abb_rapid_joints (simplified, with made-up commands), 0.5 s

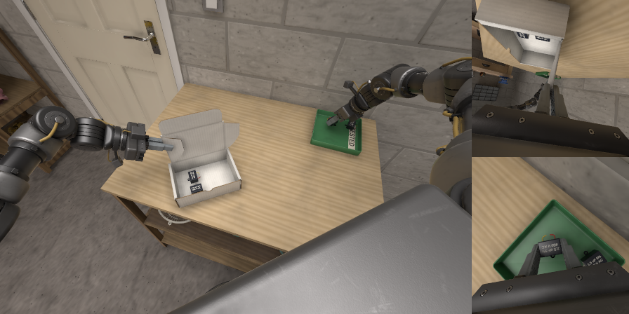R joints 84 66 -123 58 -28 20 -94, 553 -674 51, 42 8 -90, 19 -98 1, 39. L joints 65 14 -60 57 -68 22 25, 598 -15 155, -13 -86 -49, 99 -15 1, 5. Torso joints 777. Base. Head -24 53. Camera 117 -31 665, 55 -25 -80, -41 -91 0
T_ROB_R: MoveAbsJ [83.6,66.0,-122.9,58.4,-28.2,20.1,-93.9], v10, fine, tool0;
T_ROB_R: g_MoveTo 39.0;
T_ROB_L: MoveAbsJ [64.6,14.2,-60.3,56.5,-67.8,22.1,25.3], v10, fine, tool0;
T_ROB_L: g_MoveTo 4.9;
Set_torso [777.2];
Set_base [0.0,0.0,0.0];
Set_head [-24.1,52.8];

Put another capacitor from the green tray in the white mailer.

T_ROB_R: MoveAbsJ [86.5,66.6,-123.2,59.4,-31.3,20.2,-94.6], v30, fine, tool0;
T_ROB_R: g_MoveTo 30.9;
T_ROB_L: MoveAbsJ [64.7,13.8,-60.8,55.7,-67.9,22.1,25.1], v10, fine, tool0;
T_ROB_L: g_MoveTo 0.0;
